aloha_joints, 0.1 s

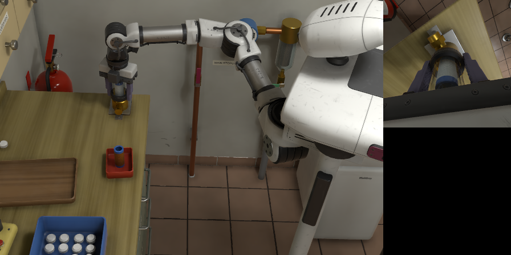R joints 49 110 -93 83 -70 89 116, 810 -70 58, 1 -1 -100, -99 -11 -1, 58. Torso joints 530. Base. Camera 95 1059 1142, 28 -68 -68, -91 -41 4
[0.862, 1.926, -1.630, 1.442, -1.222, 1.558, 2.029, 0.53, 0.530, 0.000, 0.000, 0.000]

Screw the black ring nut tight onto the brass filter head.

[0.866, 1.933, -1.633, 1.448, -1.217, 1.550, 2.536, 0.44, 0.528, 0.000, 0.000, 0.000]
